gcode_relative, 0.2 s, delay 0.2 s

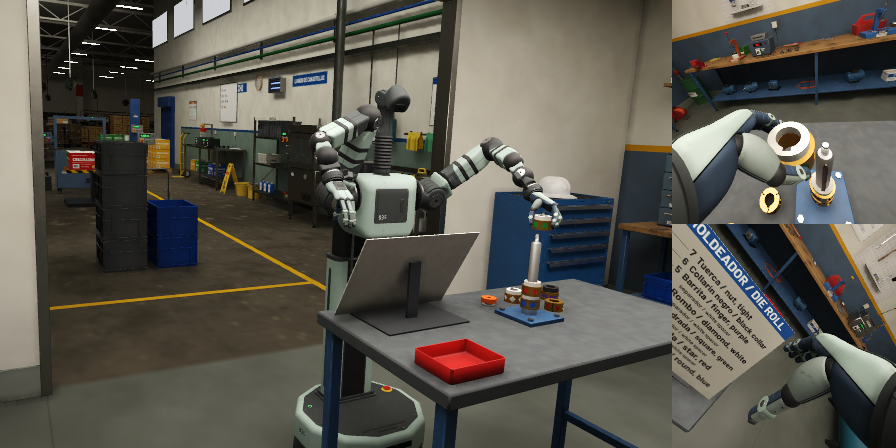R 386 -350 295, 0 0 -100, 100 0 0, 81, tips 13 -10 103, 18 89 104, 3 90 105, -11 90 102. L 572 271 296, 30 -52 -80, -87 -50 0, 52, tips 13 -7 105, 20 -72 105, 5 -72 105, -8 -36 46. Base. Camera 1774 -1181 546, -85 50 -16, 49 87 5

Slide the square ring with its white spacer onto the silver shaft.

T2 G91 G1 X4.5 Y-8.2 Z-0.4 A0.0 B0.0 C0.0 S36.9
